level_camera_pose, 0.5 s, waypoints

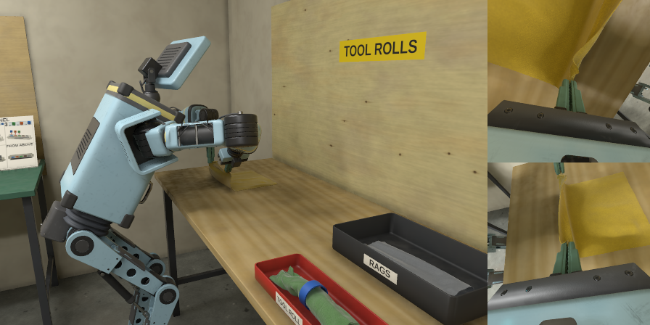R -74 402 1539, -27 73 63, 91 -2 42, 2. L -163 419 1761, 2 97 -22, -82 -11 -55, 2. Base. Camera 501, -1 24 97, 100 2 0
R482601635473573563591498542002 L459605690502597478418489445002 B500500500

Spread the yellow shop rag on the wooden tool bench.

R487602637474576560597520517000 L463606692502598482425490434001
